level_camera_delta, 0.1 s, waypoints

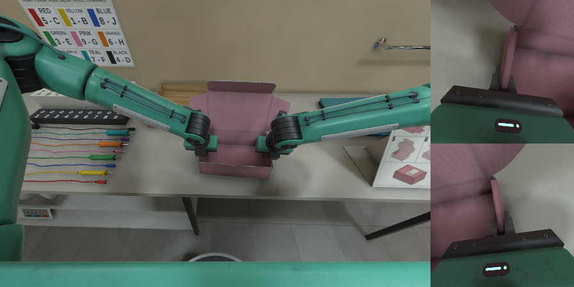R 194 473 390, 4 91 41, 100 0 -10, 10. L -44 491 411, 4 93 37, 99 -1 -10, 9. Base. Head 0 47. Camera 511, 0 73 68, 100 0 0

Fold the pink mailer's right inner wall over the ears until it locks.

R501501501501500500499 L499510501502500500496 B500501500 E501500
